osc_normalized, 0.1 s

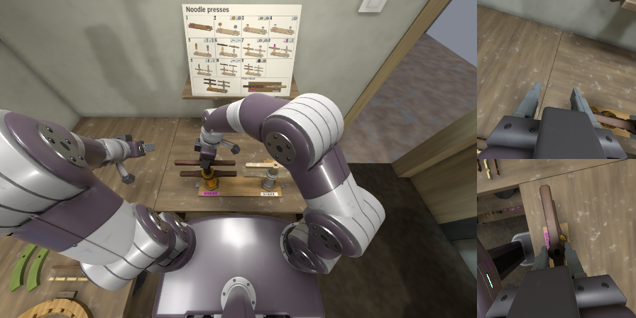R 348 131 223, 0 30 -95, 100 -1 0, 33. L 374 358 276, 65 6 -76, 9 -100 0, 60. Base. Head 0 57. Camera 11 2 759, 55 0 -84, 0 -100 0

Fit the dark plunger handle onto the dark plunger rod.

[0.003, -0.001, -0.057, 0.000, 0.000, 0.000, 0.52, 0.000, 0.000, 0.000, 0.000, 0.000, 0.000, -0.28, 0.000, 0.000, 0.000, 0.000, 0.000]
